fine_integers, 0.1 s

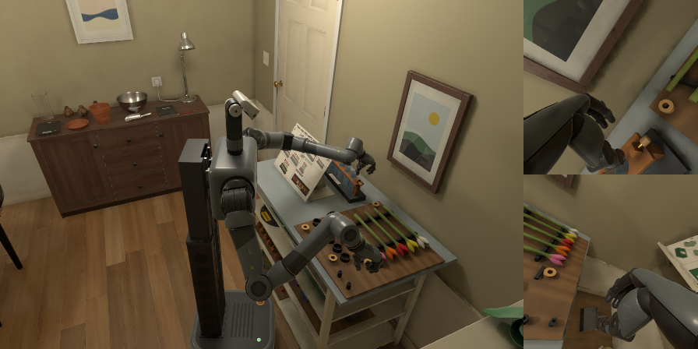R 534 -308 212, -2 0 -100, 100 1 -2, 25, tips 17 26 123, 25 67 125, 6 68 125, -13 40 67. L 681 369 174, -7 24 -97, -96 -30 0, 48, tips 17 -15 123, 26 -79 125, 6 -80 124, -13 -41 67. Base. Camera 181 -1159 1186, -2 83 -56, 100 3 0
53436,-30812,21200,-22076,-22192,182,2519,1676,2567,12314,2534,6715,12491,560,6757,12473,-1312,4045,6685,68104,36904,17433,-23921,17639,3064,4798,1685,-1485,12328,2649,-7912,12454,560,-7954,12433,-1313,-4056,6660,0,0,0

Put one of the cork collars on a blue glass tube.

53455,-30840,21173,-22069,-22187,183,2515,1689,2592,12317,2546,6710,12493,560,6841,12471,-1330,4039,6621,71783,33065,17471,-23938,19005,1602,4876,1692,-1433,12328,2605,-7954,12454,560,-7982,12389,-1332,-4052,6606,-4,1,-1
